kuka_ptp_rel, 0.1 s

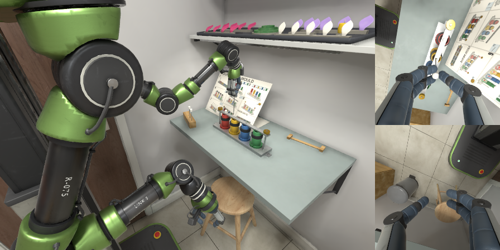R joints -8 -39 133 -41 -76 -105, 272 -272 859, 10 -3 -99, -47 88 -8, 34, tips 0 -26 146, 12 25 146, -12 25 147. L joints -18 44 84 -22 -89 -154, 717 63 1119, 6 0 -100, 96 27 5, 2, tips 0 10 145, 12 -9 146, -12 -10 146. Torso joints 665. Base. Camera 51 -568 1484, 43 74 -52, 84 -54 -8

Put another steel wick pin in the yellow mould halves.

R: GRIP(33.9)
L: PTP_REL {A1 -0.01, A2 -0.04, A3 -0.11, A4 -0.02, A5 0.15, A6 0.06}
L: GRIP(0.0)
